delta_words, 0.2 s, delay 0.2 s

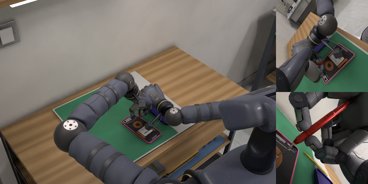R 45 961 1072, -26 64 73, -52 -72 45, 0, tips 35 65 102, 21 42 64, 5 40 64, -10 38 59, -22 38 55. L 25 950 929, -19 98 -4, -82 -18 -54, 0, tips 17 -36 107, 19 -57 108, 6 -45 63, -11 -43 56, -22 -42 51. Base. Camera 1796, 2 66 75, 100 -2 0

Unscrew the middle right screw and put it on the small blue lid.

R right 0t500500500i500500501m500500500r500500500l500500500 L left 1 down 2 near 1 ccw 15t500492496i500505498m500500500r500500500l500500500
